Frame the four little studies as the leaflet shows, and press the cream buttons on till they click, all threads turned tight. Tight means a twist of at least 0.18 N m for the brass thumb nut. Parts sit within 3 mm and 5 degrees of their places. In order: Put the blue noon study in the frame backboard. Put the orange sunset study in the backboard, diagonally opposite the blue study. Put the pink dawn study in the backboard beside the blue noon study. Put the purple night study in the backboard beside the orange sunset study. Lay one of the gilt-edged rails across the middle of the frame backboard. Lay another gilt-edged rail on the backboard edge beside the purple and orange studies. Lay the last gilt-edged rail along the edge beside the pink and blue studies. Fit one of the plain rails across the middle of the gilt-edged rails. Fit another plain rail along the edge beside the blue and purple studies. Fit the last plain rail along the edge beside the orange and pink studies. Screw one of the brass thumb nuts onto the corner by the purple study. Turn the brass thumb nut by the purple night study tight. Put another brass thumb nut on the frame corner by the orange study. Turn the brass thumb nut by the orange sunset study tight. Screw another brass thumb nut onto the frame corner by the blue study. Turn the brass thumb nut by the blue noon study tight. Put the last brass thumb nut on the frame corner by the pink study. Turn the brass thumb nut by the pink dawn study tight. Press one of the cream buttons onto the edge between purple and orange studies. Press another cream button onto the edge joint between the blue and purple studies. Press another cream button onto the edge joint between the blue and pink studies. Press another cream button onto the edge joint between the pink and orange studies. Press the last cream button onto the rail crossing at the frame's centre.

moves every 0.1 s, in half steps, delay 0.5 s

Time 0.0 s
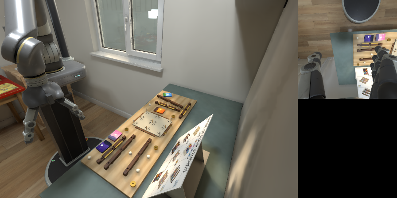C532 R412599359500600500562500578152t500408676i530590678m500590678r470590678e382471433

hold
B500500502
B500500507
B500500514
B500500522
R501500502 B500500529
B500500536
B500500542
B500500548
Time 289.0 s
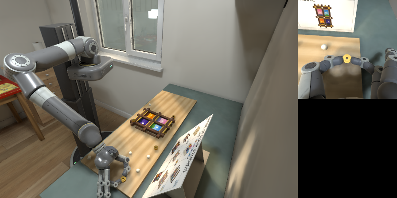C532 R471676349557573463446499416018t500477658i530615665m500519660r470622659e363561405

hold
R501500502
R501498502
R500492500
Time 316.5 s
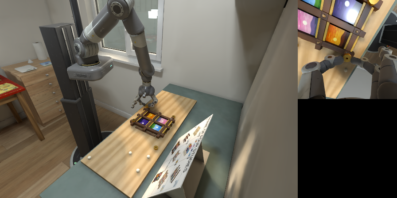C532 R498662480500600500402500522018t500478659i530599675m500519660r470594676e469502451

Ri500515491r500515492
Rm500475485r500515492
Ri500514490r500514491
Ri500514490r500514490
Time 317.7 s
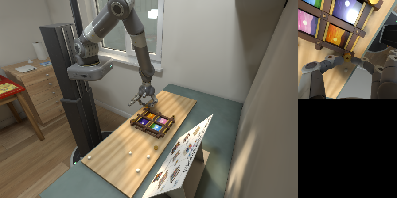C532 R498662480500600500402500522018t500479658i530622660m500520661r470623659e469502451

R500518500
R500514500
R500508500
R500504500e502506496
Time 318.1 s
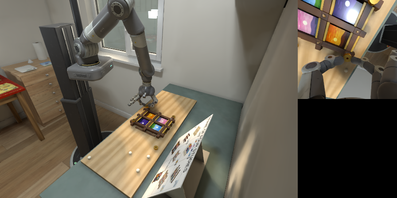C532 R498662480500600500402500522018t500479658i530624657m500520661r470626655e470502451

hold
hold
hold
R500502500
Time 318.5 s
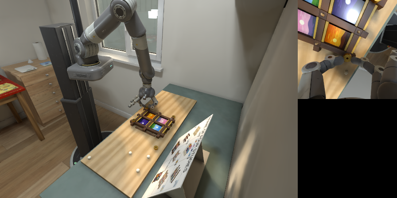C532 R498665480500600500402500522018t500479658i530624657m500520661r470626655e472505451

R500504500
R500506500
R500506500500504500500
R500504500500528500500
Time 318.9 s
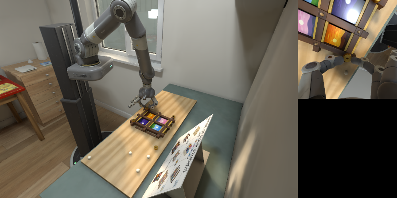C532 R498666480500600500402500522018t500479658i530624657m500520661r470626655e472505451

R500504500500556500500
R500504500500580500500e517488546
R500504500500598500500e526478587
R500504500500606500500
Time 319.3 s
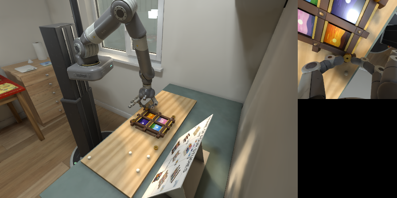C532 R498666480500600500403500522018t500478658i530624657m500519661r470626655e472506451

R500504500500610500500
R502504499500610500500
R500504500498610501500
R500504500498610501500
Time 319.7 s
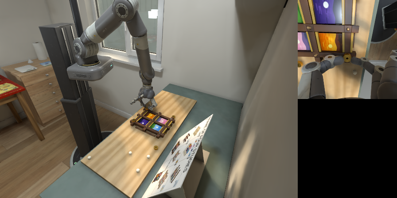C532 R498666480500600500423500564018t500478658i530624657m500519661r470626655e474505455

R500504500500610500500
R500504500500610500500
R500504500500610500500
R500504500499610498500
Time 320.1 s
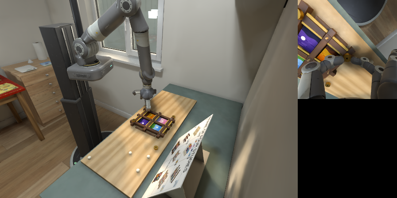C532 R498666480500600500495500600018t500478658i530624657m500519661r470626655e477501468

R500504500499610498500
R500504500500610500500
R500504500500610500500
R500504500500610500500
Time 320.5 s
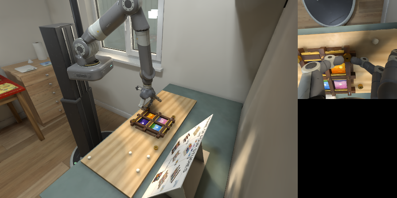C532 R498666480500600500571500570018t500478658i530624657m500519661r470626655e478501474

R500504500500610500500
R500504500500610500500
R500504500500610500500
R500504500500610500500
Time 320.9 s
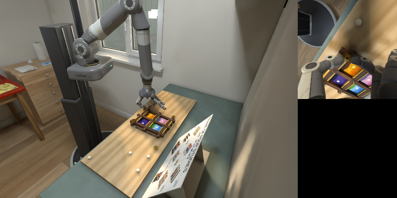C532 R498666480500600500600500495018t500478658i530624657m500519661r470626655e479500479

R500504500500610500500
R500504500501610502500
R500504500501610502500
R500504500500610500500
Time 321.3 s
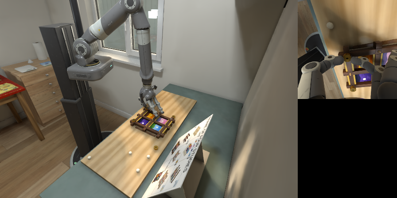C532 R498666479500600500563500422018t500478658i530624657m500519661r470626655e479500483

R500504500500610500500
R500504500500610500500
R500504500500610500500
R500504500500612500500
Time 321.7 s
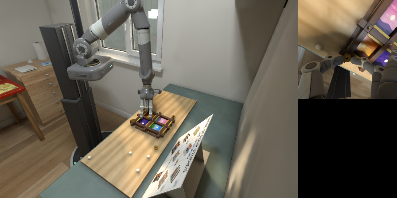C532 R498666480500600501485501401018t500478658i530624657m500519660r470626655e480500486

R500504500500610500500
R501504502500610500500
R501504502500608500500
R500504500500594500500
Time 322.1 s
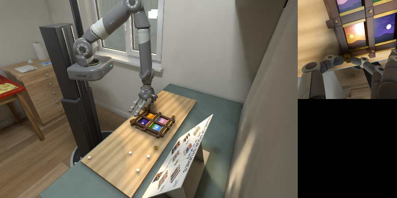C532 R498666480500600500417500445018t500478658i530624657m500519660r470626655e480501491

R500504500500574500500
R500504500500542500500
R500504500500514500500
hold
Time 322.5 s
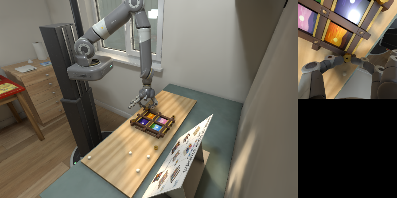C532 R498667480500600500403500525018t500478658i530624657m500519660r470626655e481503503

hold
Rt500510494m500485493
Rt500501500i500501500m500498500
Rt500499500m500501500
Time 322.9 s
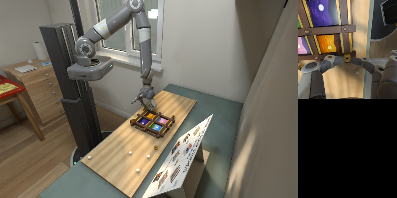C532 R498667480500600500424500565018t500478658i530624657m500519660r470626655e481505511

Rt500497500m500503500
Rt500496500i500501500m500504500
Rt500497500
hold
Rr500499501
Rt500501500m500499500
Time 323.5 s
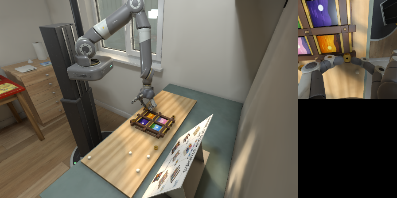C532 R498667480500600500424500565018t500478658i530624657m500519660r470626655e481505512

hold
R500500500500488500500t500501500r500499501
R500500500500462500500
R500500500500434500500e500488460
R500498497500410500500
R500498497500396500500
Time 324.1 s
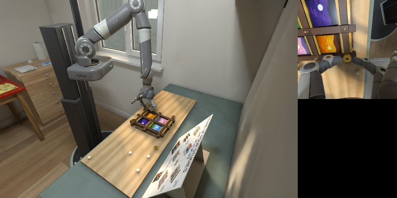C532 R498667480500600500424500565025t500475658i530625657m500523660r470626656e482506511

R500500500501392502500
R500500500501392502500
R500500500500392500500
R500500500502392499500
